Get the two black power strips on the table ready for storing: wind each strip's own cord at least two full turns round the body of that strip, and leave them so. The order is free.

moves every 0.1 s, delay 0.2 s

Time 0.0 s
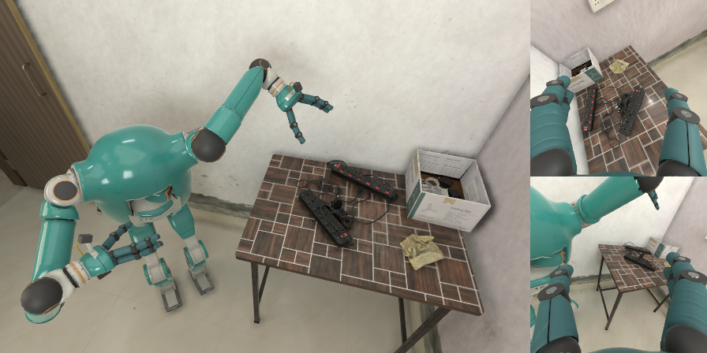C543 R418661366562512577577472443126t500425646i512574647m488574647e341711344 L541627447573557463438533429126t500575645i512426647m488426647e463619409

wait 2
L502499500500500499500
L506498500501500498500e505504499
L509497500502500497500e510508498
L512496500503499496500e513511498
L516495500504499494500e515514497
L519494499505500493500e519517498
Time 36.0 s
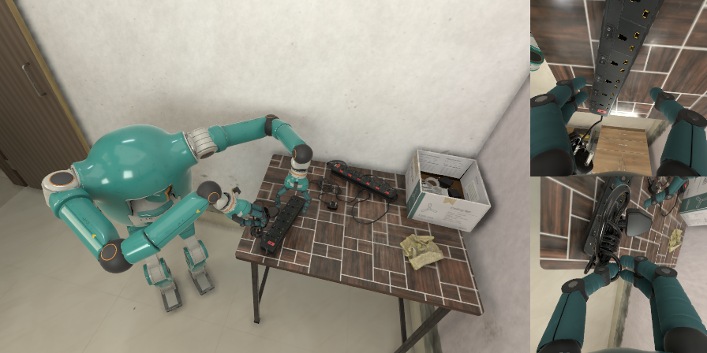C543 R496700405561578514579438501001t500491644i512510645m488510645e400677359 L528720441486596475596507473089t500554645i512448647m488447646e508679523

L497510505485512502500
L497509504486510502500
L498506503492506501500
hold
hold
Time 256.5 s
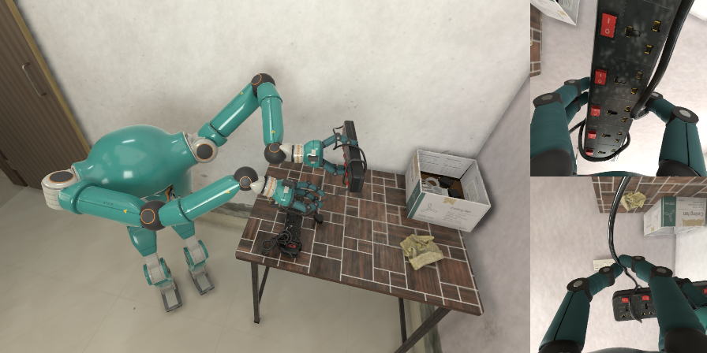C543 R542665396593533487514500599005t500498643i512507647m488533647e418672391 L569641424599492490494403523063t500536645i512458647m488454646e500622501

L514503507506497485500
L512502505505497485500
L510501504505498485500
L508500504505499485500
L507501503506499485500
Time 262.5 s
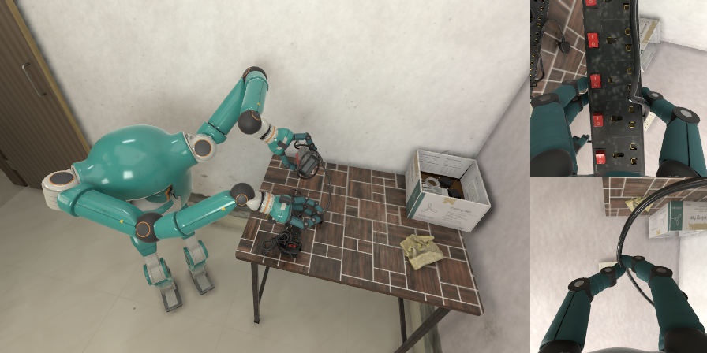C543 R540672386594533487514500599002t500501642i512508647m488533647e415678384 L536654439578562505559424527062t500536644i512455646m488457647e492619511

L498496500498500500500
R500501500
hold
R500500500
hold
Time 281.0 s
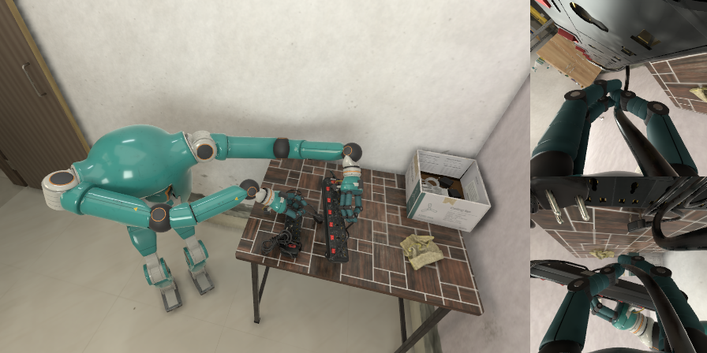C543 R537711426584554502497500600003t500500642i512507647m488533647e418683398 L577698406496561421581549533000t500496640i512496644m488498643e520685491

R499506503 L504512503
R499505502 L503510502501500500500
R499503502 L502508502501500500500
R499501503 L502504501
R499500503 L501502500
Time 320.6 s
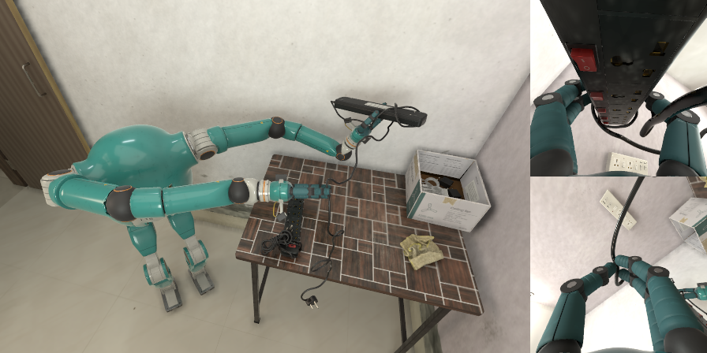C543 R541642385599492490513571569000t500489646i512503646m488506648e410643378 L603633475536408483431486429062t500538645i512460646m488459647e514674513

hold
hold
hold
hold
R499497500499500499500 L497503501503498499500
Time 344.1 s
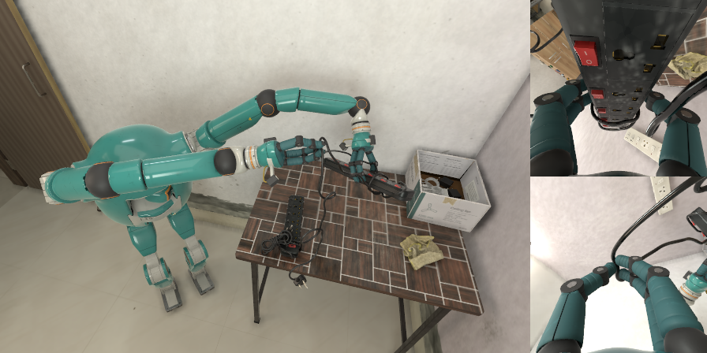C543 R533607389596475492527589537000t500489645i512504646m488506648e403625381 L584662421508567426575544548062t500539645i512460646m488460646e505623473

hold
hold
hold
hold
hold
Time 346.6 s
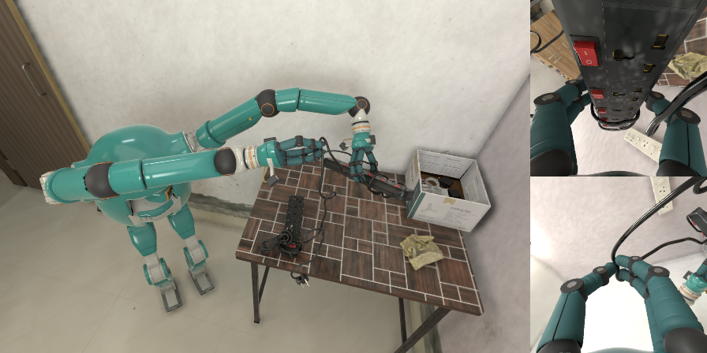C543 R533607389596475492527589537000t500489645i512504646m488506648e403625381 L584662421508567426575544548062t500539645i512460646m488460646e505623473

hold
hold
hold
hold
hold
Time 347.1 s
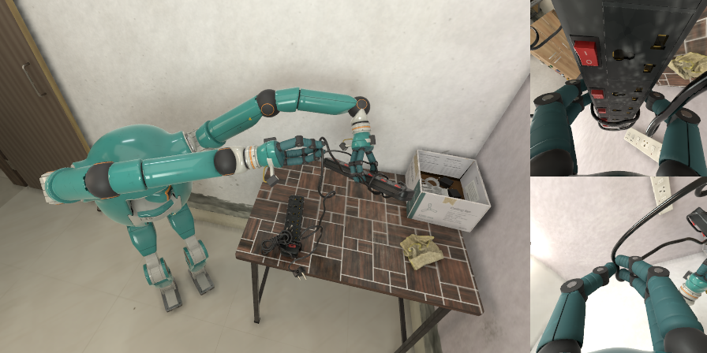C543 R533607389596475492527589537000t500489645i512504646m488506648e403625381 L584662421508567426575544548062t500539645i512460646m488460646e505623473

hold
hold
hold
hold
hold
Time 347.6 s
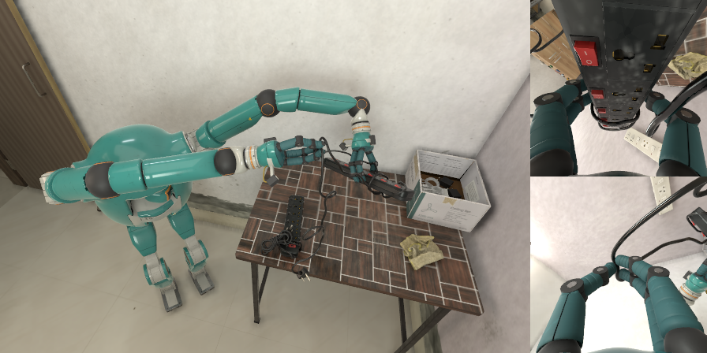C543 R533607389596475492527589537000t500489645i512504646m488506648e403625381 L584662421508567426575544548062t500539645i512460646m488460646e505623473

hold
hold
hold
hold
hold
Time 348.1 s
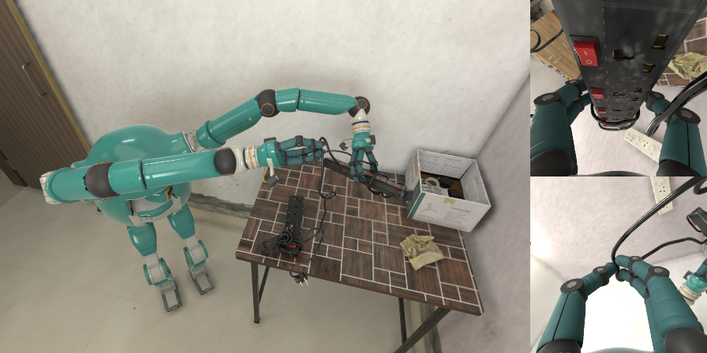C543 R533607389596475492527589537000t500489645i512504646m488506648e403625381 L584662421508567426575544548062t500539645i512460646m488460646e505623473

hold
hold
hold
hold
hold
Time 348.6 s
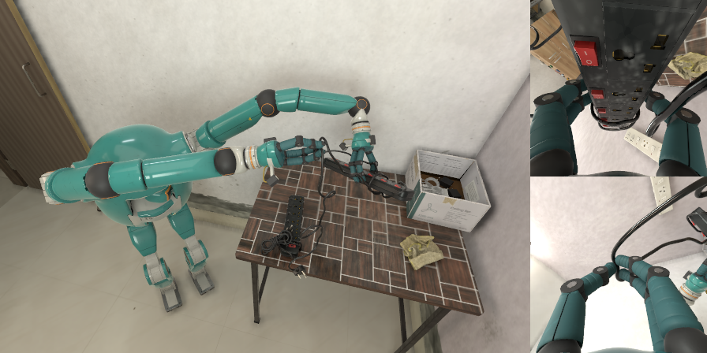C543 R533607389596475492527589537000t500489645i512504646m488506648e403625381 L584662421508567426575544548062t500539645i512460646m488460646e505623473

hold
hold
hold
hold
hold
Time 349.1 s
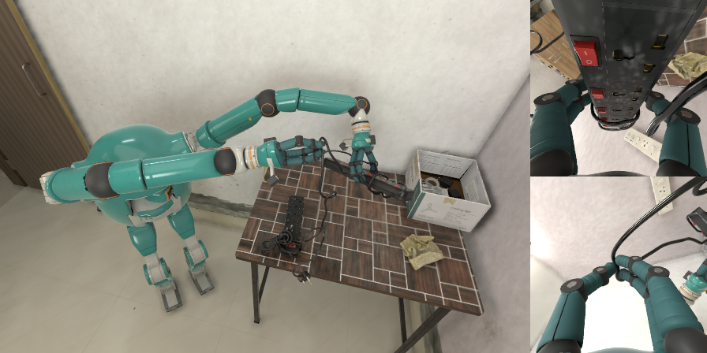C543 R533607389596475492527589537000t500489645i512504646m488506648e403625381 L584662421508567426575544548062t500539645i512460646m488460646e505623473

hold
hold
hold
hold
hold
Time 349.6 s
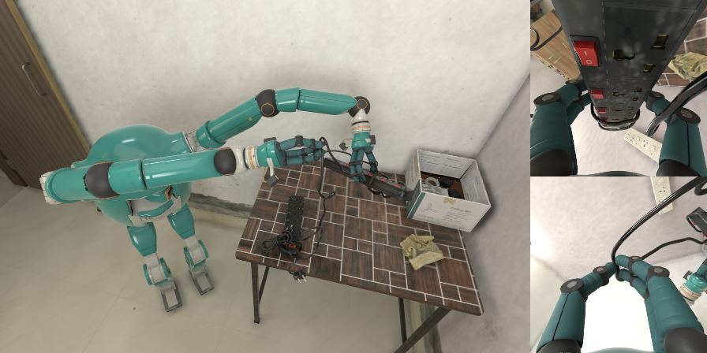C543 R533607389596475492527589537000t500489645i512504646m488506648e403625381 L584662421508567426575544548062t500539645i512460646m488460646e505623473

hold
hold
hold
hold
hold
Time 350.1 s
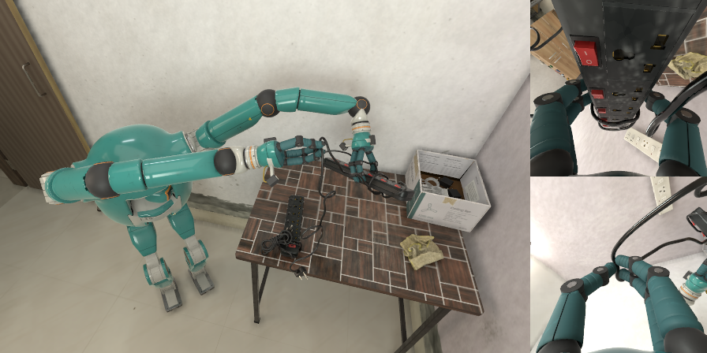C543 R533607389596475492527589537000t500489645i512504646m488506648e403625381 L584662421508567426575544548062t500539645i512460646m488460646e505623473

hold
hold
hold
hold
hold
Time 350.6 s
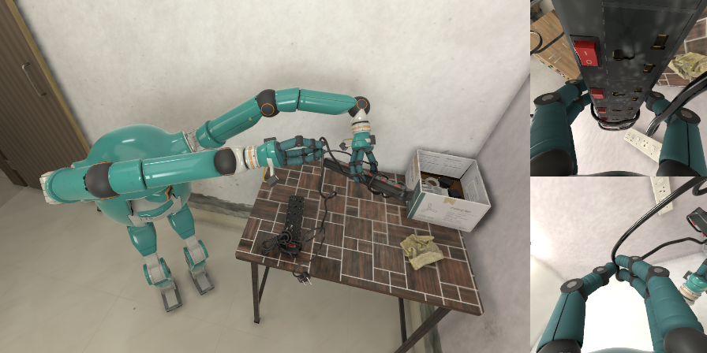C543 R533607389596475492527589537000t500489645i512504646m488506648e403625381 L584662421508567426575544548062t500539645i512460646m488460646e505623473

hold
hold
hold
R502497504502499500500 L500499503500500499500
R505496509504497500500 L501500507501501499500
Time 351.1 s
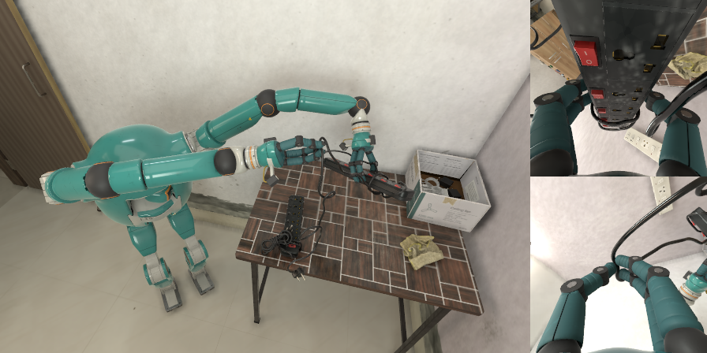C543 R533607389596475492527589537000t500489645i512504646m488506648e403625381 L584662421508567426575544548062t500539645i512460646m488460646e505623473

R507496513505497500500 L502502510501501499500
R508497514505497500500 L502503510501501498500
R509499516506496500500 L503504511502501497500
R510504517508495500500 L505507512503500497500
R510509516508495501500 L508510512504500496500
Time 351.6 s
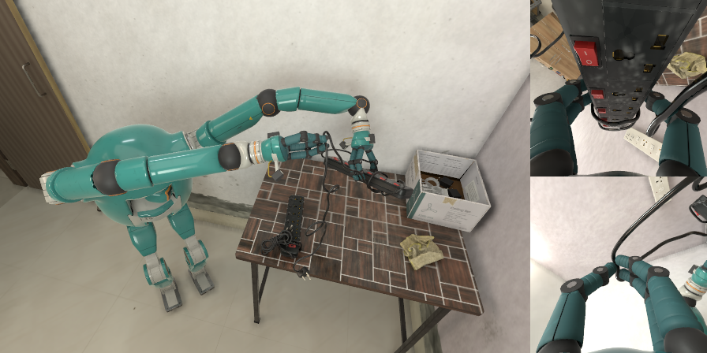C543 R536605394597475494525586544000t500489645i512504646m488506648e406626385 L585663425508568427577542547062t500539645i512460646m488460646e505624475

R509513515506496502500 L509512512504500495500
R507516514505497502500 L508512512505499495500
R505518513505497502500 L508512512505499495500
R504519510505498502500 L508512511505499495500
R504518509504498502500 L508512510505499496500
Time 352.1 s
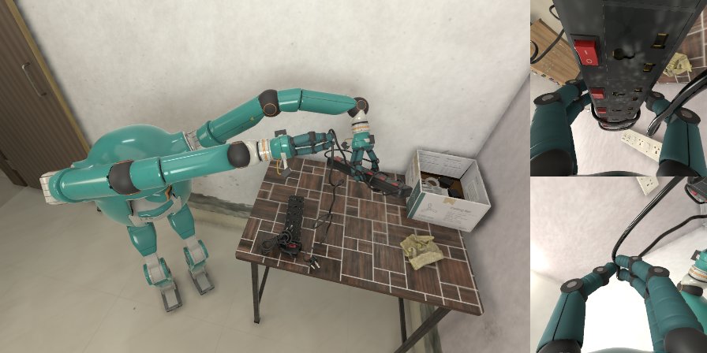C543 R542611402598478499519580557000t500489645i512504646m488506648e411632391 L589669431513571431580533550062t500539645i512460646m488460646e506625476

R504516508503498502500 L507510509505499496500
R503515506503498502500 L506508509504499497500
R502513506503498502500 L505507508504499497500
R501511505502499501500 L504506507504499497500
L502503504
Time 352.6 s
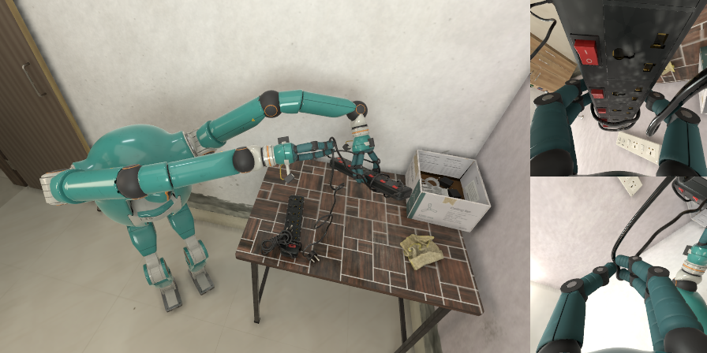C543 R544621407598482501513576563000t500489645i512504646m488506648e414637392 L594676437520575437582523553062t500539645i512460646m488460646e507626476

hold
R499499500500500500500
hold
hold
hold
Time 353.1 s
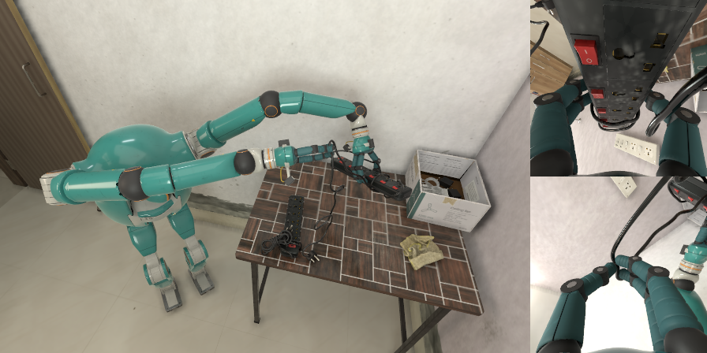C543 R545624408599483501512575565000t500489645i512504646m488506648e414639392 L595678439522577440582519554062t500539645i512460646m488460646e507626476

hold
hold
hold
hold
R501507501500499501500 L502503504501499499500
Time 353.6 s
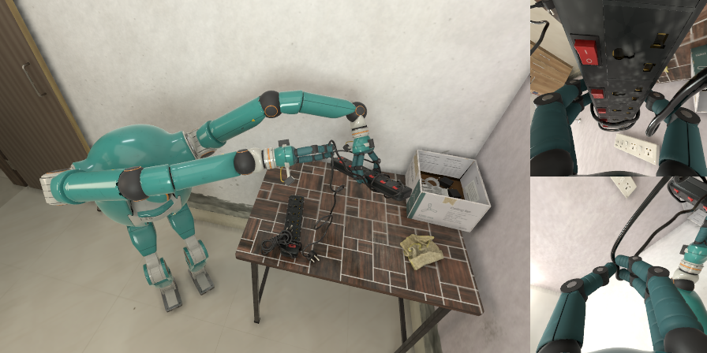C543 R545624408599484501512575565000t500489645i512504646m488506648e414639392 L595678439522577440582519554062t500539645i512460646m488460646e507626476

R502515502499499502500 L505507508502498498500
R502521503499500503500 L507510511502497498500
R503523504499500503500 L508512513502497497500
R503526504498500503500 L507515514503497497500
R503528504498500504500 L506517515504497497500
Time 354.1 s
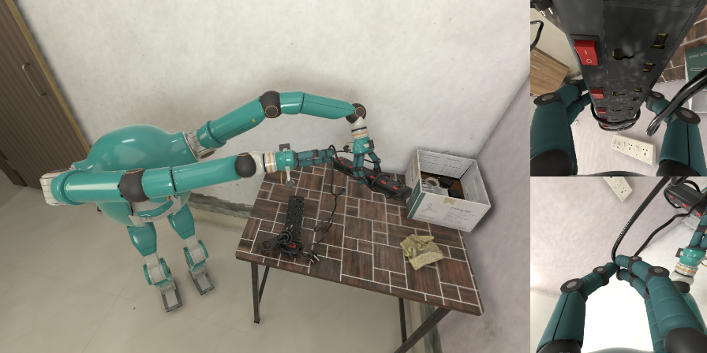C543 R545630409599486502509576564000t500489645i512504646m488506648e415641391 L597681441525577442581516557062t500539645i512460646m488460646e508627477

R503531504498499504500 L505519515505497498500
R504532504498499504500 L504521516505497499500
R504533504498500505500 L501524516506497499500
R503532505498500505500e503508506 L498525516506496500500
R501530505497499504500e503508504 L495525516507496501500
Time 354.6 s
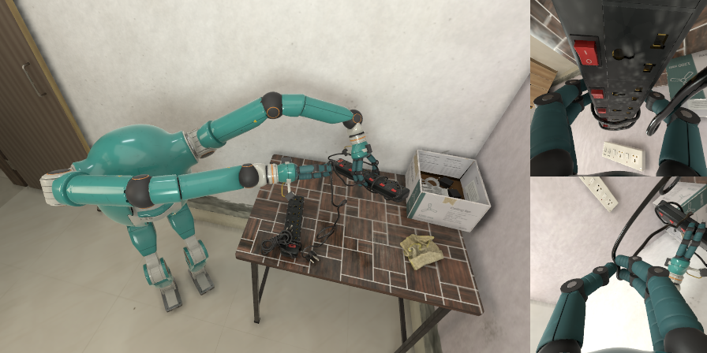C543 R548647411600494503503579562000t500489645i512504646m488506648e417647392 L601691450532580448578509562062t500539645i512460646m488460646e509628478

R501527503498499504500 L494524515507497502500
R501525503499499504500 L493521513506498502500
R500522503498500503500 L493518511505498502500
R499518502498500502500 L493516510505498502500
R499514502499500502500 L493513509504498502500
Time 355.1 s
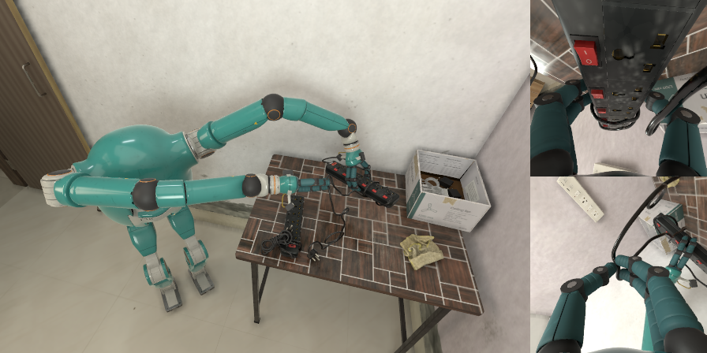C543 R549663414600502505495581559000t500489645i512504646m488506648e418653394 L599706458533585460575503567062t500539645i512460646m488460646e509629477

R500508501 L496507505
R500503501
hold
hold
hold
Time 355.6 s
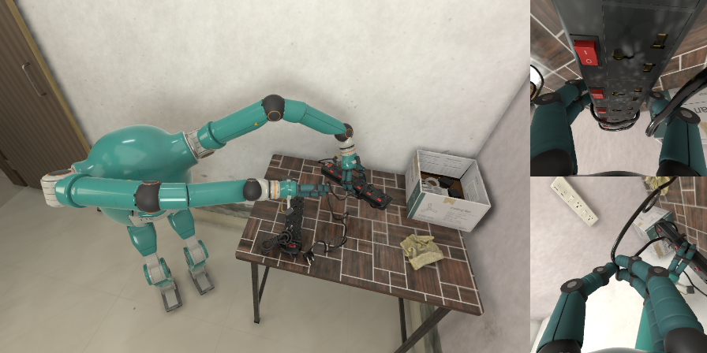C543 R549670415600505505493582558000t500489645i512504646m488506648e419655395 L596712462532588465573501569062t500539645i512460646m488460646e509630476

R499506500499500501500 L499504502501499500500
R499512501499500502500 L498510503500498500500
R499517502500499502500 L498514503500497499500
R500518502499499502500 L499515502500496499500
R500520502499500503500 L499518501499496499500
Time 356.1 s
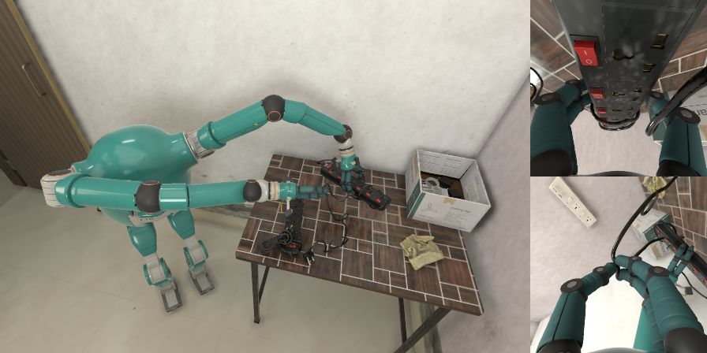C543 R549672415600507505492582557000t500489645i512503646m488506648e419656395 L596714463532588465572501570062t500539645i512460646m488460646e509630477

R499521502499500503500 L498520502499497499500
R499522503498500503500 L498520502500497499500
R499520502498500503500 L499519501500498498500
R499518502499500502500 L499518500499498498500e504507506
R500516502499499502500 L499516500499498498500e504507506
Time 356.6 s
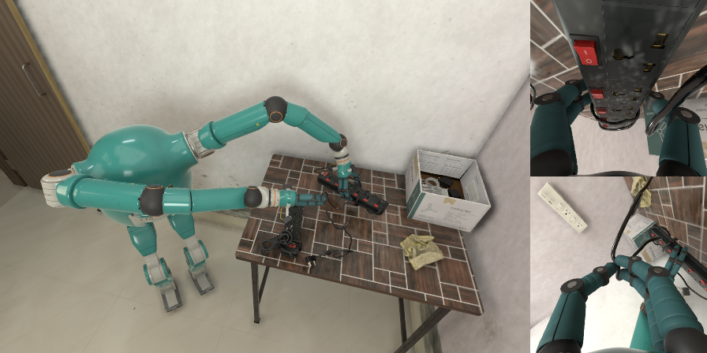C543 R549684416599512505487583555000t500489645i512503646m488506648e420661396 L595725464536587466567501574062t500539645i512460646m488460646e511633479

R499514502499499502500 L498514500499498498500e504506506
R499512501499500502500 L498512500500499498500e503505506
R499510500 L499509499500499498500e503505506
R498508500500500501500 L499507499e502505505
R498505501500500501500 L499504499e501503502
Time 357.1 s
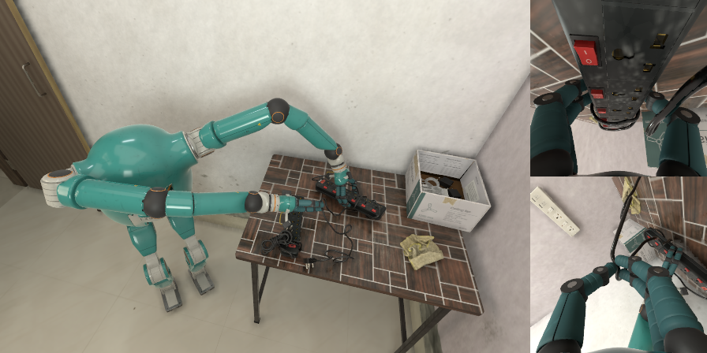C543 R549693417599516506483583553000t500489645i512503646m488506648e420665398 L595734464540585466565499576062t500539645i512460646m488460646e513637483

R500501500 L499502500500500500500e502502500
Le502501499
hold
hold
Rt500527484i500481489m500475486 L500502500500500500500t500470492
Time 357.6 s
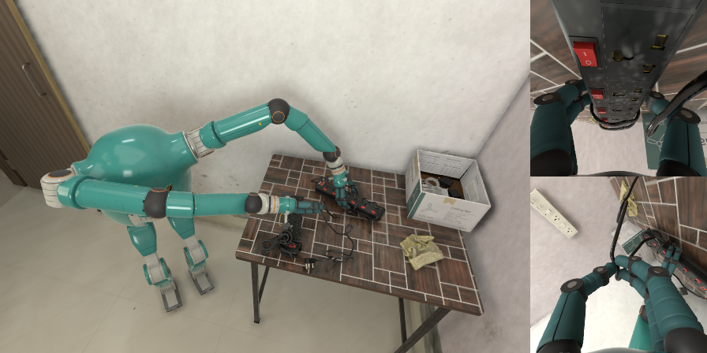C543 R548695417598517506483583553000t500489645i512503646m488506648e420666398 L595736463542584466565499576062t500539645i512460646m488460646e513638485

Rt500515491i500493495m500487492 Lt500482498i500515499m500514499
R500500500t500491499i500516500m500512498 L500501500t500507502i500493502m500493502
Rt500474501i500532501m500527499 Lt500521501i500481500m500478500
Rt500470501i500533501m500527499 Lt500526499i500478499m500475499
Ri500525501m500530499 Lt500523498i500480498m500481498
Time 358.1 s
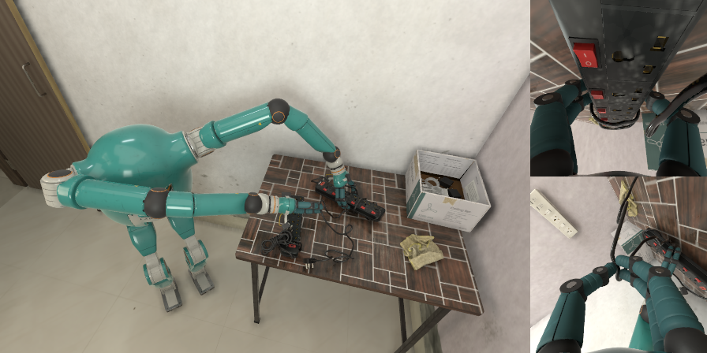C543 R548695417598517506482583553000t500489644i512505645m488508647e420666398 L595736463542584466565499576064t500540646i512459647m488459647e514638485

Rt500491499i500511499m500522497 Li500490499m500492499
Rt500498500i500504500m500508499 Lt500504500m500499500
Rm500498500 Lt500500501
Rm500494501 Lt500499500
Rm500495501 Lt500499500
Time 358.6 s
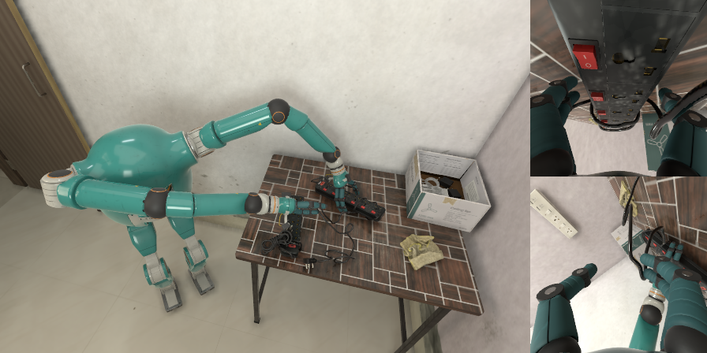C543 R548695417598517506483583553063t500461645i512538647m488544645e420666398 L595736463542584466564499576114t500567645i512436646m488435647e514638485

hold
hold
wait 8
R498499500
R496499500
R493497499499500501500 L500497500
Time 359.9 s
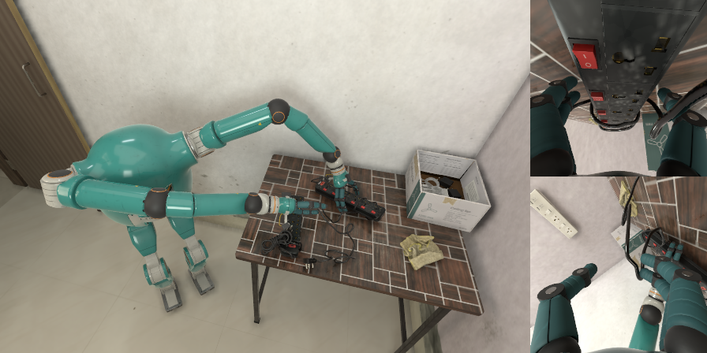C543 R548695417598517506482583553060t500461646i512538647m488538646e420666398 L595736463542584466565499576113t500565645i512435646m488436647e514638485

R490496498 L500494500
R487495498499500502500 L499490501e496493503
R485495497499501502500 L498487501
R483494497498501502500 L498482502
R481494497499500502500m500499500 L498477502
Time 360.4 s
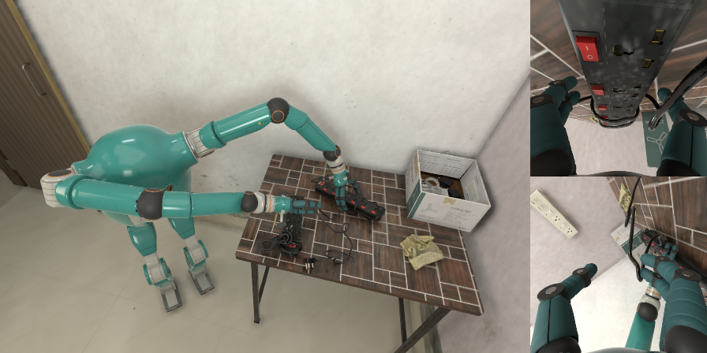C543 R544694417598519505481583552060t500461646i512538647m488538647e418660392 L595734464542584466564499576113t500565645i512435646m488436647e513636485

R480494496499500503500m500498500e491474488 L498472502499500501500e491483499
R479493497498500503500 L497469502497500503500
R479492497498501503500m500497500 L497469502494500505500
R480494497499501503500 L497471500492500507500
R480494496499500502500 L497473497490500508500
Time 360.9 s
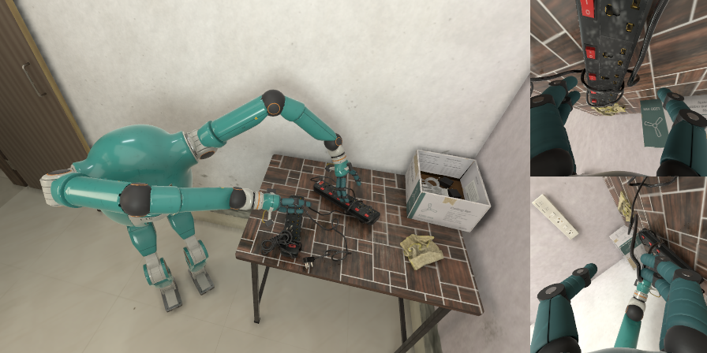C543 R533690415597523504478584550061t500461646i512538647m488539647e414647385 L593720464540584464565502576113t500565645i512435646m488436647e509628484

R480494497499500502500m500497499 L497475496488500509500
R482493498499500503500 L497479495488500510500
R485494498498500502500m500497499 L497485494488500511500
R487496498499501502500 L498489493489500509500
R489497498 L498491494491500507500
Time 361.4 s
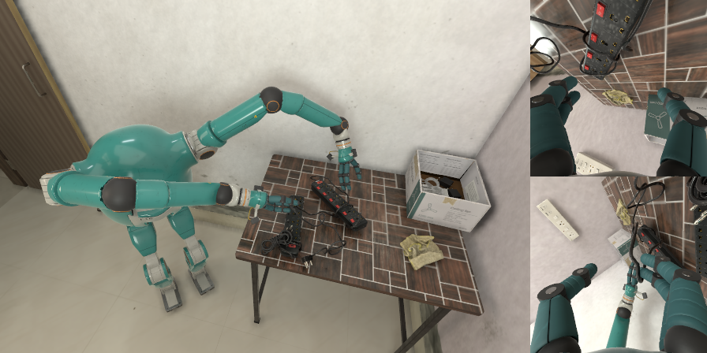C543 R522687413596528502475584548060t500461646i512538647m488538647e408636380 L591706462527581448562527574113t500565645i512435646m488436647e508627486

R492497499499500501500 L498494495493500505500e504508502
R495497499 L499497497496500504500
R497499499 L500499499498500502500
R499500500m500500501
Rm500501501
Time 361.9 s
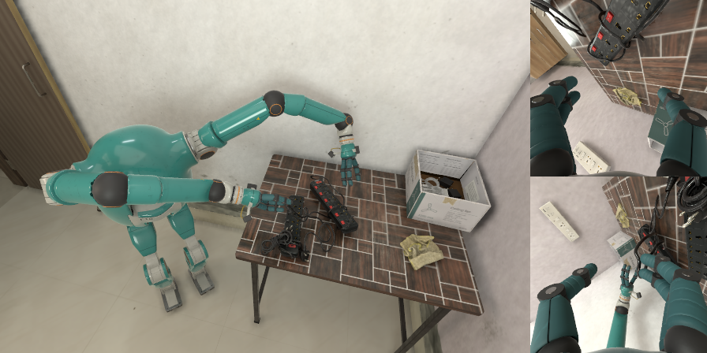C543 R517685413595530501473584547060t500461646i512538647m488537646e405631379 L590701459516575436557545568113t500565645i512435646m488436647e510632488

hold
Rm500501500
hold
R498500499502501501500t500494500i500506500m500507500 Lt500492500i500509500m500508500
R493500498504503503500 Lt500488500i500513500m500512500
R489500497505504504500 Li500513500m500511500
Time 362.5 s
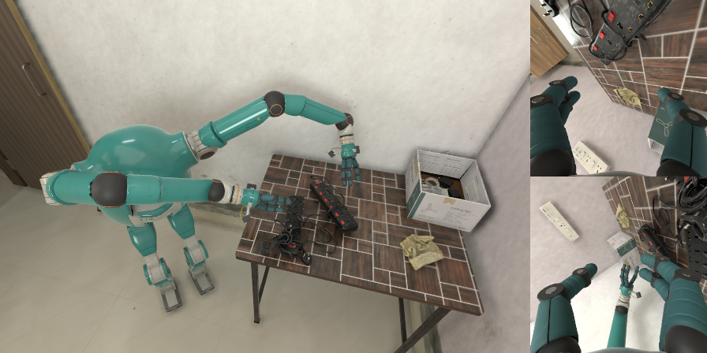C543 R517685413595530501473584547060t500461646i512538647m488537647e405631379 L590701459516575436557546568113t500565645i512435646m488436647e510633489

R486501496507505504500 Lt500493500i500513500m500511500
R485503495508506505500e493489498 L498499499500500502500t500496500i500513500m500512500
R484504495508506506500e493488500 L494498497500500505500t500496500i500513500m500512500
R483505495509506506500e492492495 L490497496499499507500t500494500i500511500m500512500
R482506495510507507500e492500488 L487496495499499509500t500491500i500505500m500505500
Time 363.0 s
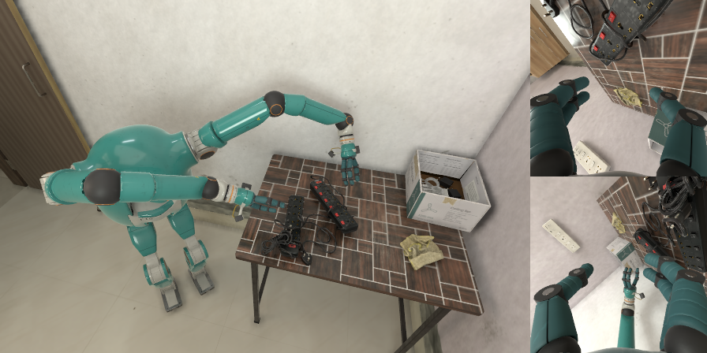C543 R510686411593537497472576558072t500455646i512544647m488544647e402627378 L590701459515575436556547568083t500553646i512454646m488452647e511632489

R482507494511508507500e492501487 L485496494499499510500t500490500i500504500m500505500
R482509495511508507500e493499491 L483496493499499512500t500491500m500503500
R483509495511508507500 L480497492499498513500t500499500i500503500m500504500
R483510495511508507500 L478498491499498513500t500491499i500510499m500511499
R483511495510507507500 L476498489499499514500t500498500i500501500m500501500
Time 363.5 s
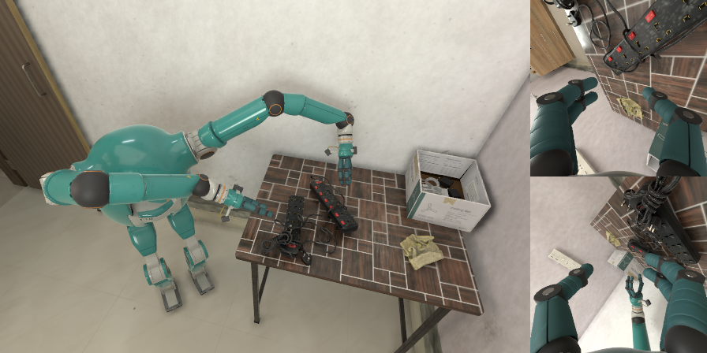C543 R500690408587548493473560576072t500455646i512544647m488544647e398625373 L582699456503576435546557568062t500542646i512464646m488463647e510631486

R484512496510507507500 L475499489499499515500t500488498i500506499m500507498
R485514496510508507500 L475499488499498515500t500500501i500495500m500495500
R486516496510507507500 L474500487498498514500t500501500m500496500
R488516496509506506500 L472500487498499515500i500495501
R489516497508506505500 L471501486499499515500
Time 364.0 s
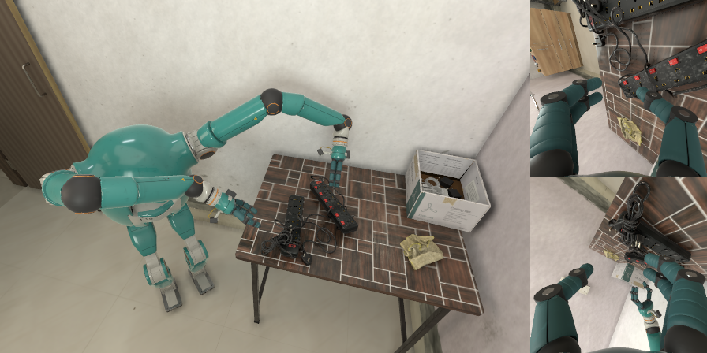C543 R491697406579561492479540589072t500455646i512544647m488544647e395625369 L568698451485573434526568569047t500533645i512469646m488469646e508627483

R491515498507505505500 L471503486499498515500
R492513498506504504500 L469504485498498515500
R494509499505503503500 L468507484498499514500
R498504500 L468509483499499514500
L468510483499498514500e498497503
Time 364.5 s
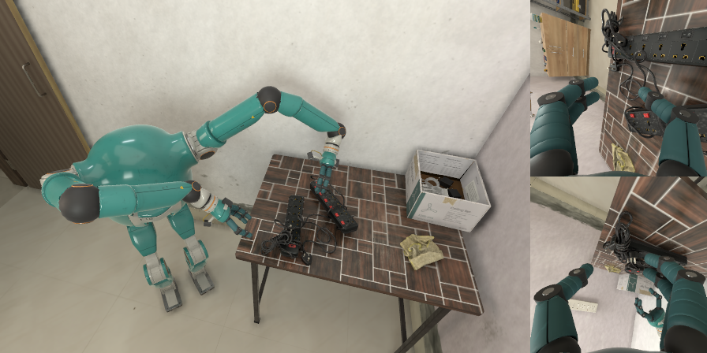C543 R485705404572569494486524596072t500455646i512544647m488544647e394629364 L552699443468565431503574567056t500537645i512464647m488465646e505624480

L469511484499498513500
R500500500 L470511485499499512500
L473510486499499511500
L476509487499499509500e502502507
L479508488499499508500e502503510
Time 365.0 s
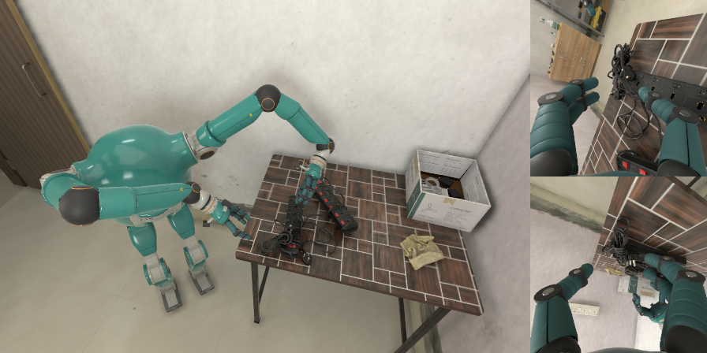C543 R484706404571570494486521597072t500455646i512544647m488544647e394630364 L535704435456555429484573566056t500537645i512464647m488465646e505622480

L485506492500500506500e502503506
L493503497
L499500499500500500500
hold
hold
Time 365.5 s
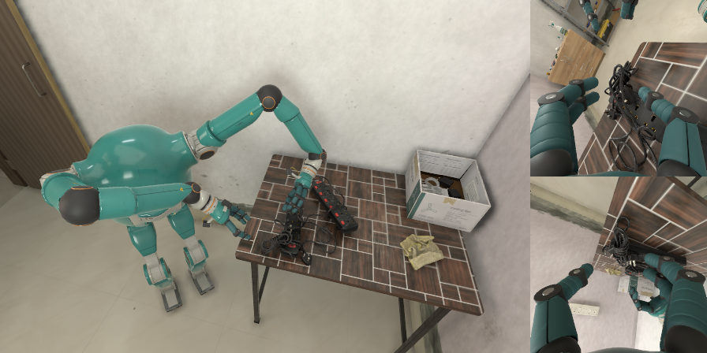C543 R484706404571570494486522597072t500455646i512544647m488544647e394630364 L524708429450547428473571565056t500537645i512464647m488465646e506623482

hold
L497504495t500496500i500504500m500504500
L494507490t500495500i500505500m500505500
L493509487i500505500
L492510486i500502500m500502500
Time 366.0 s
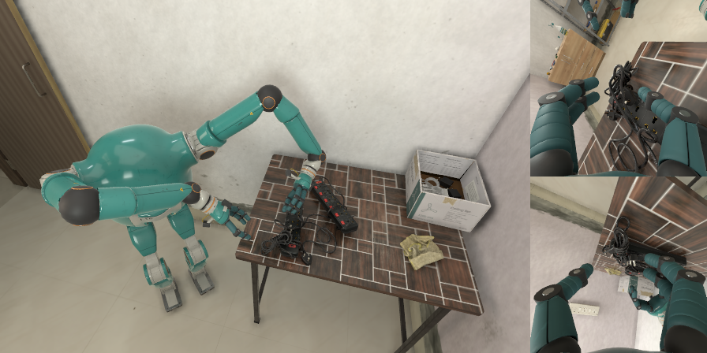C543 R484706404571570494486522597072t500455646i512544647m488544647e394630364 L523709427450547428473571565053t500536645i512466647m488466646e506624482

L492510486t500490498i500508498m500508499
L492509486t500497500i500503500m500503500
L492509487t500490498i500508498m500508498
L493508488t500503501i500498501m500498501
L494507489t500504501m500497501
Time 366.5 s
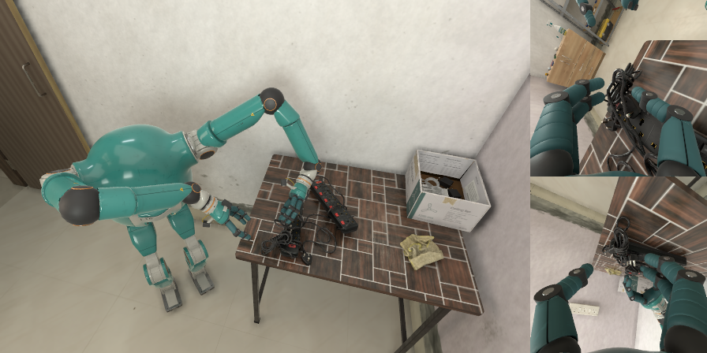C543 R484706404571570494486522597072t500455646i512544647m488544647e394630364 L519714420450547428473571565038t500527644i512473646m488473646e507626482

L495506491
L497503495
hold
hold
hold
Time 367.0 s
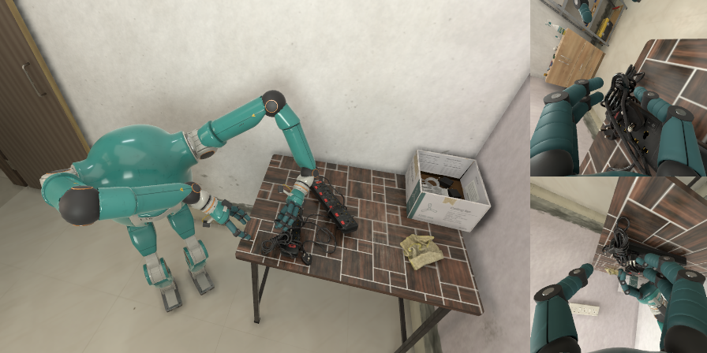C543 R484706404571570494486522597072t500455646i512544647m488544647e394630364 L516717415450547427473571565043t500531645i512471647m488471647e509629482

Lt500496500i500504500m500505500
Lt500495500i500505500
Lt500495500i500505500m500505500
Lt500495500i500505500m500505500
Lt500495500i500505500m500505500
Lt500495500i500505500m500505500
Lt500495500i500505500m500506500
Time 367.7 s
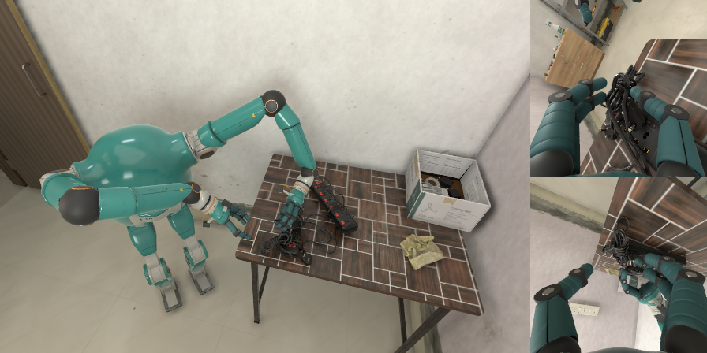C543 R484706404571570494486522597072t500455646i512544647m488544647e394630364 L516717415450547427473571565031t500525645i512477647m488477647e509629482

Lt500495500i500505500m500506500
Lt500495500i500505500m500506500
Lt500495500i500505500m500506500
Lt500495500i500505500m500506499
Lt500495500i500505500m500507499
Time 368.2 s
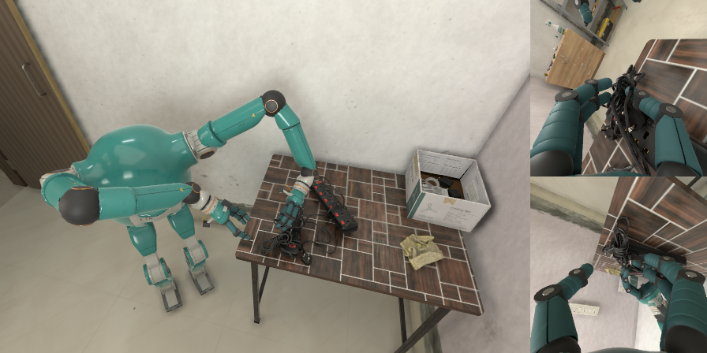C543 R484706404571570494486522597072t500455646i512544647m488544647e394630364 L516717415450547427473571565017t500517645i512484647m488483647e509629482

Lt500495500i500505500m500507499
Lt500495500i500506500
Lt500495500i500506500m500507499
Lt500494500i500506500m500507499
Lt500499499i500507499m500508499
